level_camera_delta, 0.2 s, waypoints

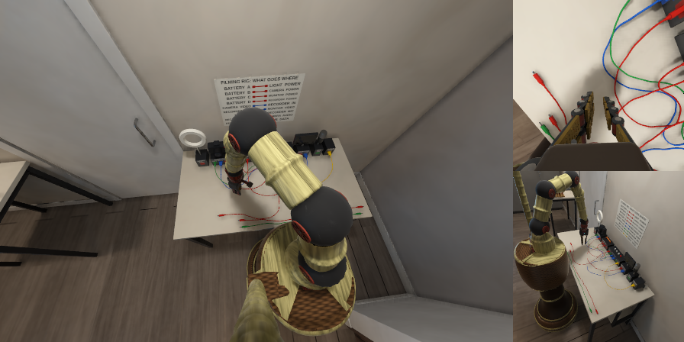R -106 964 396, -2 100 2, 37 -1 93, 20. Base. Head -6 61. Camera 1051, 0 88 48, 100 0 0

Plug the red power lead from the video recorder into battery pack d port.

R440500420499453500500 B500500500
